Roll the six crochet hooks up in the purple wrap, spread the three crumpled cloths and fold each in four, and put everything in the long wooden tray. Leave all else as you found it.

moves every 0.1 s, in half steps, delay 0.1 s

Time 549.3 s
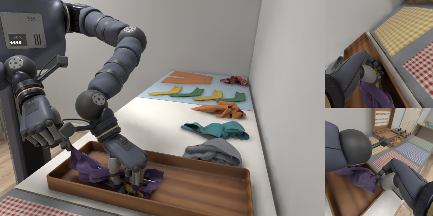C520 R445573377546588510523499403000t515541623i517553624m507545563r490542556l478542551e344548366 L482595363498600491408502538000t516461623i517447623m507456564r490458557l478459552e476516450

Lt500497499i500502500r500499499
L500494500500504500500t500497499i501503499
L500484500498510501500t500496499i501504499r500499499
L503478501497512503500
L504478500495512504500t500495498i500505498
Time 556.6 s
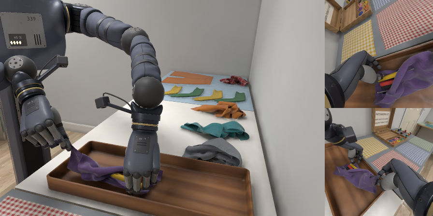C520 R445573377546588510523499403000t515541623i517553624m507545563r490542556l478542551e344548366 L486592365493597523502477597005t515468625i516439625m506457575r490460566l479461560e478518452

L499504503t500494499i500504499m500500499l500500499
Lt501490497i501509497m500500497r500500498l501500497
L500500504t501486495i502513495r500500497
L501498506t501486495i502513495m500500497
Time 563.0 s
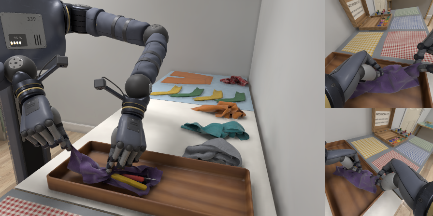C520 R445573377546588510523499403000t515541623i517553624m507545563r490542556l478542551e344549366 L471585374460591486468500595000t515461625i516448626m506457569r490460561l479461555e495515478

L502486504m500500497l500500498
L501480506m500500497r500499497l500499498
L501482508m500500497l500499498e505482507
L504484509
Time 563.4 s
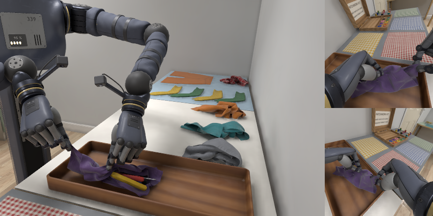C520 R445573377546588510523499403000t515541623i517553624m507545563r490542556l478542551e344548366 L471582375460591486468500595000t515461625i516448626m506457565r491460558l479460553e496512479

L504486509m500499498r499499499l500499498
L505488511
L504490514m500499499r499499499l500499499
L505490515m500499499r500498499
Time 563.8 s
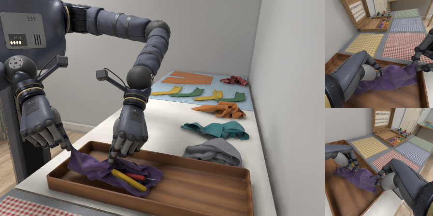C520 R445573377546588510523499403000t515541623i517553624m507545563r490542556l478542551e344548366 L472579377460591486468500595000t515461625i516448626m506456563r490459557l478459551e497510482

L505490517
L505492522
L508494523
L505496515
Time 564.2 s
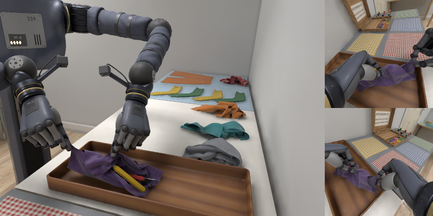C520 R445573377546588510523499403000t515541623i517553624m507545563r490542556l478542551e344548366 L473578382460591486468500595000t515461625i516448626m506455563r490457556l478459551e498509487

hold
hold
hold
hold
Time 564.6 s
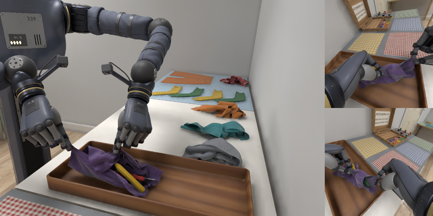C520 R445573377546588510523499403000t515541623i517553624m507545563r490542556l478542551e344548366 L474577383460591486468500595000t515461625i516448626m506455563r490457556l478459551e498509487

R498498496 L500500504
R496498491 L500500511
R494496487 L499500513
R494496487 L499500512
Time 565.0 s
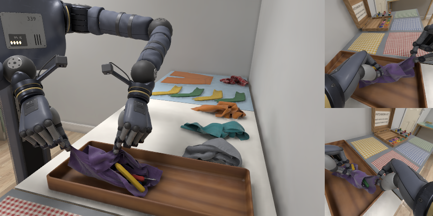C520 R444572375546588510523499403000t515541623i517553624m507545563r490542556l478542551e343548365 L473578384460591486468500595000t515461625i516448626m506455563r490457556l478459551e499509489

R495496489 L500500511
R495498489 L501500513
R494496487 L499500513
R495496489 L499498512
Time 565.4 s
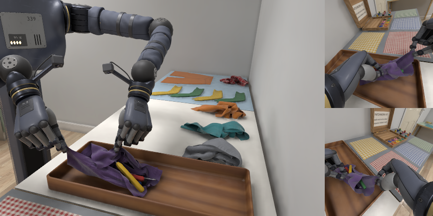C520 R443572373546588510523499403000t515541623i517553624m507545563r490542556l478542551e341547364 L474578386460591486468500595000t515461625i516448626m506455563r490457556l478459551e499509492

R498498495
R499500498498500501500 L501500502
hold
hold
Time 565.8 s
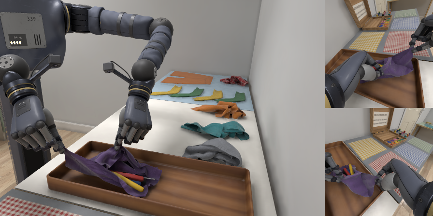C520 R443572372546588509523498403000t515541623i517553624m507545563r490542556l478542551e340547364 L474578388460591486468500595000t515461625i516448626m506455563r490457556l478459551e499509492

hold
hold
hold
R499502498 L502496505
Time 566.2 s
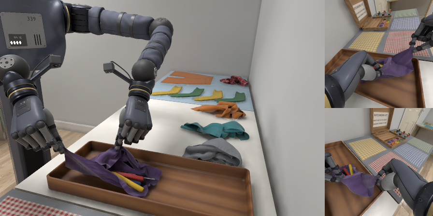C520 R443572372546588509523498403000t515541623i517553624m507545563r490542556l478542551e340547364 L474578388460591486468500595000t515461625i517448626m506455563r490457556l478459551e499509492

R499506498 L505492511
R499508498 L506490513
R499506498 L506492513
R498506496 L506492513
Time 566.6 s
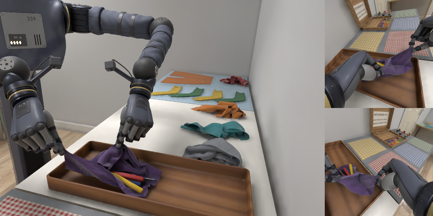C520 R443573371546588509523498403000t515541623i517553624m507545563r490542556l478542551e340547364 L475576390460591486468500595000t515461625i517448626m506455563r490457556l478459551e500508495

R498506496 L506492513
R499506498 L506492513
R497506499 L506492513
hold
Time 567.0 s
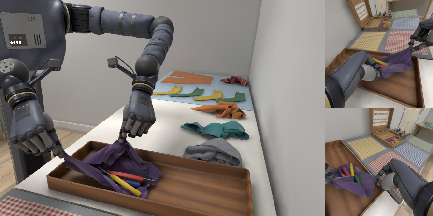C520 R442574371546588509523498403000t515541623i517553624m507545563r490542556l478542551e339548364 L476574393460591486468500595000t515461625i517448626m506455563r490457556l478459551e500507498

L501498502
R500500500
hold
hold
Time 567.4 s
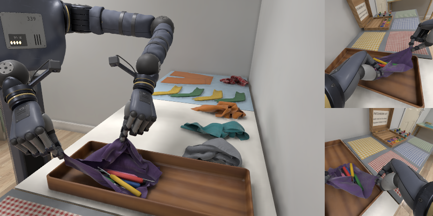C520 R442575371546588509523498403000t515541623i517553624m507545563r490542556l478542551e339548365 L476574393460591486468500595000t515461625i517448626m506455563r490457556l478459551e500507499

R500500500
L495500498
R499502498 L485502491e499496487
R497502499 L477504486e497498479
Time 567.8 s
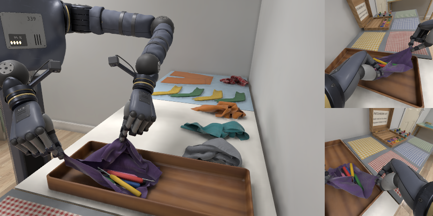C520 R442575370546588509523498403000t515541623i517553624m507545563r490542556l478542551e339548365 L474574392460591486468500595000t515461625i517448626m506455563r490457556l478459551e500507497

R497502497 L474506485e497498479
R497502499 L477506486
R497502499 L478506484
R497502499 L479506483
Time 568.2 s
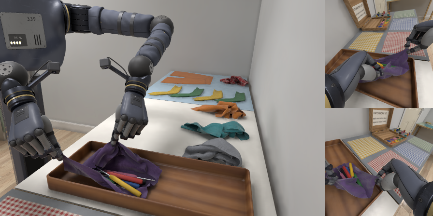C520 R442575370546588509523498403000t515541623i517553624m507545563r490542556l478542551e338548365 L470576389460591487468500595000t515461625i517448626m506455563r490457556l478459551e500507493

L482508484
R499502498 L484510483
R497502499 L486512484
R497502497 L486512482
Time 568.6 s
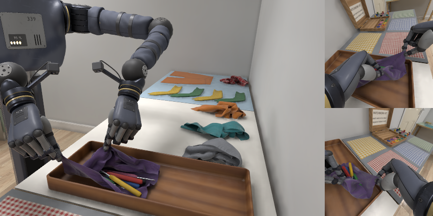C520 R441576370546588509523498403000t515541623i517553624m507545563r490542556l478542551e337548365 L466578385460591487468500595000t515461625i517448626m506455563r490457556l478459551e499509488

R497502499 L486512482
R497502499 L486512482
L487514481
L490516482
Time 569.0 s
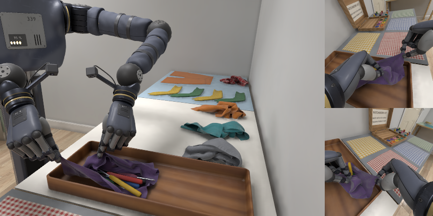C520 R441576369546588509523498403000t515541623i517553624m507545563r490542556l478542551e337548365 L463581381460591487468500595000t515461625i517448626m506455563r490457556l478459551e497512484

L491516484
L494516485
L495514489
L496514491
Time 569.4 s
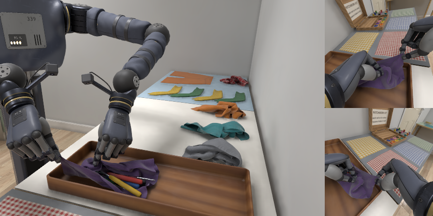C520 R441576369546588509523498403000t515541623i517553624m507545563r490542556l478542551e337548365 L462584378460591487468500595000t515461625i517448626m506455563r490457556l478459551e496514480

L496516491
L496516491e494504487
L497516493
L498514495t501484494i502513495m500500501
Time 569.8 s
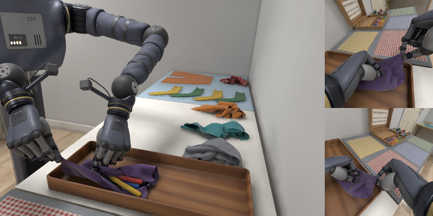C520 R441576369546588509523498403000t515541623i517553624m507545563r490542556l478542551e337548365 L461588376460591487468500595000t515461625i517448626m506455563r490457556l478459551e494516478

R500500500 Lt501493497i501505498m500501505r500500503l500501501
Lt501503498i499493500m500502508r500503505l501502506
Lt501508499i499489500m500503509r500503509l501502505
Lt501509499i499489499m500500507r500502507l501501507
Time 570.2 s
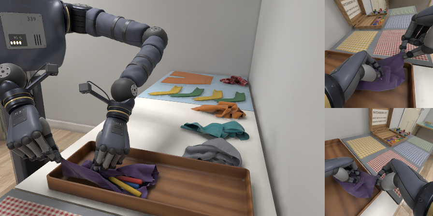C520 R441576369546588509523498403000t515541623i517553624m507545563r490542556l478542551e337548365 L461589376460591487468500595001t515465624i516441626m506457571r490460563l479461556e494516477

Lt500506501i499493500
Li500498500m500499502r500500502l500500502
Lr500500501l500500501
L501494502
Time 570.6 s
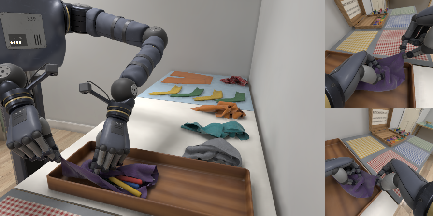C520 R441576369546588509523498403000t515541623i517553624m507545563r490542556l478542551e337548365 L461589376460591486468500595008t515469625i516437625m506456574r490460566l479461559e494516477

L501484502
L503476501t500501500i500499500
L505474502
L508476503t500502500i499499500
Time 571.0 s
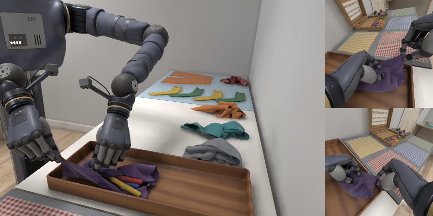C520 R441576369546588509523498403000t515541623i517553624m507545563r490542556l478542551e337548365 L462584376460591486468500595009t515470625i516437625m506456574r490460566l479461559e495514479

L510476502i499499500
L512476503501502497500
L519478505502508495500
L530478504503512492500
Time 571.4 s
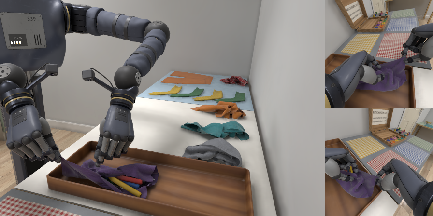C520 R441576369546588509523498403000t515541623i517553624m507545563r490542556l478542551e337548365 L464579377461592488471500596010t515471625i515436625m506456574r490460566l479461559e496510480

L543478503502512490500
L551478502502512490500
L557480501502512490500
L560484502502512490500
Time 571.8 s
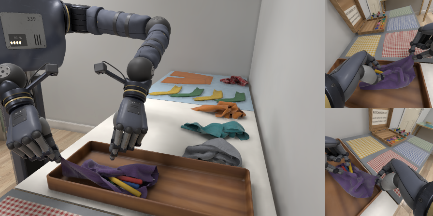C520 R441576369546588509523498403000t515541623i517553624m507545563r490542556l478542551e337548365 L475575378467594493480500598010t515471625i515436625m506456574r490460566l479461559e497508481

L561488504502512490500e501498502
L558494503502512490500
L555496502500508491500
L554502503499506494500
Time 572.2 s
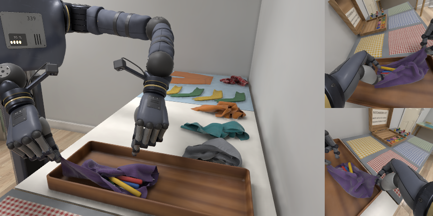C520 R441576369546588509523498403000t515541623i517553624m507545563r490542556l478542551e337548365 L490573378474596497488500599010t515471625i515436625m506456574r490460566l479461559e497509482

L555500500500504496500
L553502501502504495500
L555502500500504496500
L556502499500504496500
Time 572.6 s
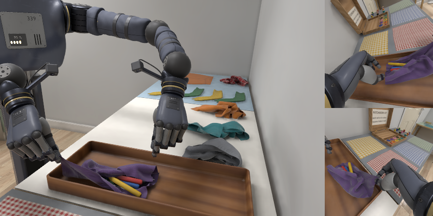C520 R441576369546588509523498403000t515541623i517553624m507545563r490542556l478542551e337548365 L502574379477597498491500600010t515471625i515436625m506456574r490460566l479461559e496512480

L557506501500504496500
L546504501500504496500
L522502501
hold
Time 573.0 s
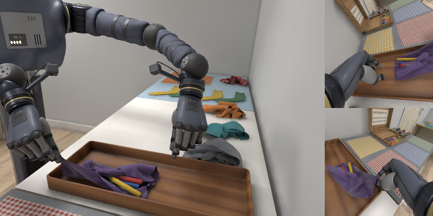C520 R441576369546588509523498403000t515541623i517553624m507545563r490542556l478542551e337548365 L510574379479598499494500600010t515471625i515436625m506456574r490460566l479461559e494514477

hold
R502498504 L459502485498506501500t500499500e499494494
R502498505 L418504473496512502500i500501500
R502496505 L403504468495514502500
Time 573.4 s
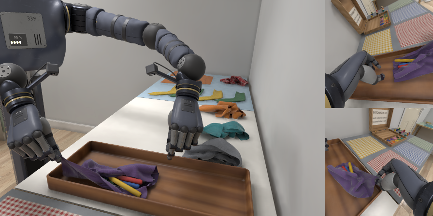C520 R441576370546588509523498403000t515541623i517553624m507545563r490542556l478542551e337548365 L501575376478598498498501600009t515471625i515436625m506456574r490460566l479461559e494513476

R501496506 L411506471495514504500t500499500
R501496508 L420508476495514504500
R504498509 L429510479495514504500t500499500i500501500
R503496507 L442510482495514504500e489510481
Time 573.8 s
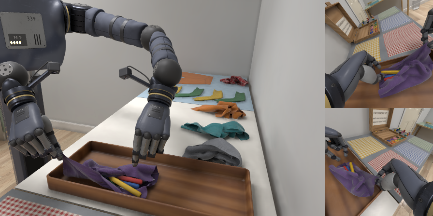C520 R442575372546588509523498403000t515541623i517553624m507545563r490542556l478542551e339548365 L483577370475597497509505599008t515470625i515437625m506456574r490460566l479461559e492516472

R502496505 L452512486497512503500
L461514491497508503500
L466516493t500499500
L472520495500500500500
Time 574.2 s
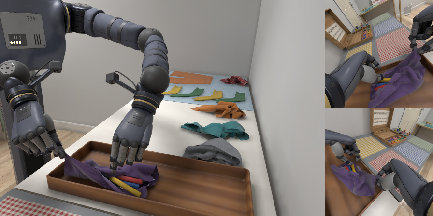C520 R442575372546588509523498403000t515541623i517553624m507545563r490542556l478542551e339549365 L474580367473596497515507599007t515469625i515438625m506456574r490460566l479461559e490518470

L474522496
L481522497
L488520499
L496520500
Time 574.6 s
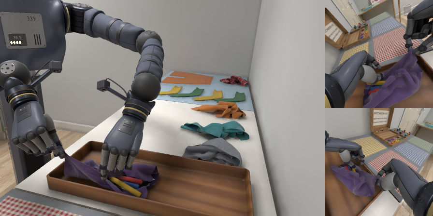C520 R442575372546588509523498403000t515541623i517553624m507545563r490542556l478542551e339549365 L470584367473596498515507599006t516468625i515438625m506456574r490460566l479461559e489521468

L500520500
L501518502
L501518502
L500516500
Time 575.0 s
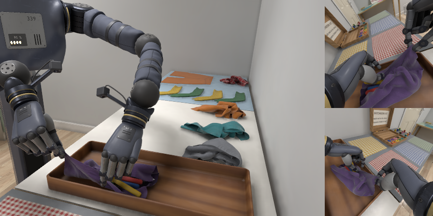C520 R442575372546588509523498403000t515541623i517553624m507545563r490542556l478542551e339549365 L470589367473596498515507599006t516468625i515438625m506456574r490460566l479461559e488523468

L500514500
L500508500
hold
L498502501
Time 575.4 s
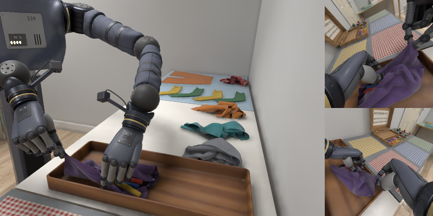C520 R442575372546588509523498403000t515541623i517553624m507545563r490542556l478542551e339549365 L470591367473596497515507599006t516468625i515439625m506456574r490460566l479461559e487525468

Lt500497499i500502500
Lt500491497i501507498m500500498r500500499l500500499
L500500500t501485495i502513496m500500497r500500497l501500497
Lt501484495i502514495m500500497
Lt499504502i499497502m500500502r500500501l500500501
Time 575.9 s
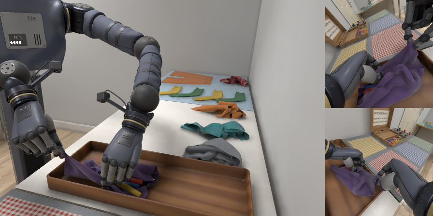C520 R442575372546588509523498403000t515541623i517553624m507545563r490542556l478542551e339549365 L470591367473596497515507599000t516460622i517446623m506456572r490460564l479461558e487525468

Lt500503501i500498501m500500502
Lt500496498i501506498m500500499r500499500l500499500
Lt501486495i502514494m500500497r500500497l501500497
Li502513495m500500497l501500497
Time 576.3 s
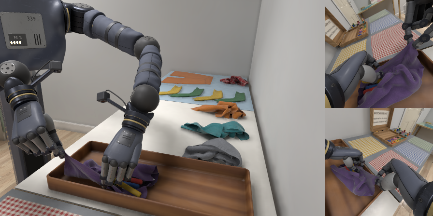C520 R442575372546588509523498403000t515541623i517553624m507545563r490542556l478542551e339549365 L470591367473596497515507599000t516460623i517446624m506456572r490460564l479460557e487525468

Lm500500497r500500497l501500498
Lm500500497r500500497l500500498
Lm500500497l500500498
L501496502i502513495m500500497r500500497l500500498
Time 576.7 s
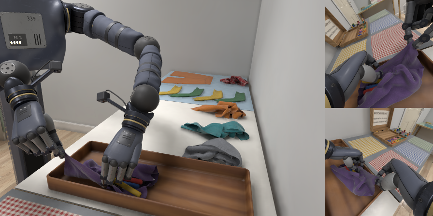C520 R442575372546588509523498403000t515541623i517553624m507545563r490542556l478542551e339549365 L470591367473596497515507599000t516460623i516446624m507456568r490460560l479461554e487525468

L501488502m500500497l500499498
L503482501t501487495m500500497r500499497l500499498
L503482501m500500497l500499498
L503482501e506482499
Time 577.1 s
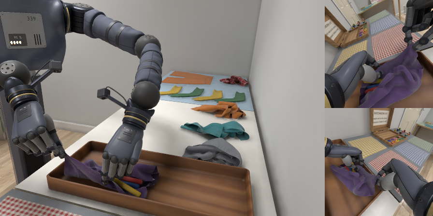C520 R442575372546588509523498403000t515541623i517553624m507545563r490542556l478542551e339549365 L470587367473596497515507599000t515460623i517447624m507456564r491459557l479459552e488523469

L502482499m500499498r499499499l500499499
L503482501
L501482502r499499499
L501486502r500498499
